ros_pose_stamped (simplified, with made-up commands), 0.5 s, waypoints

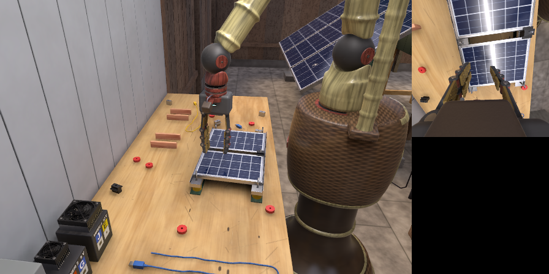R 399 343 112, -1 -1 -100, -100 -7 1, 51. Base. Camera 136 1117 584, 32 -82 -47, -93 -36 -1
pose: {position: {x: 0.3990, y: 0.3427, z: 0.1121}, orientation: {x: 0.732, y: -0.682, z: -0.001, w: 0.006}}
gripper: {position: 0.0515}
base: {forward: 0.0000, left: 0.0000, turn_left: 0.000}

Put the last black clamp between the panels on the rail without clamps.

pose: {position: {x: 0.5551, y: 0.4614, z: 0.0904}, orientation: {x: 0.693, y: -0.721, z: -0.002, w: -0.001}}
base: {forward: 0.0001, left: 0.0002, turn_left: 0.000}
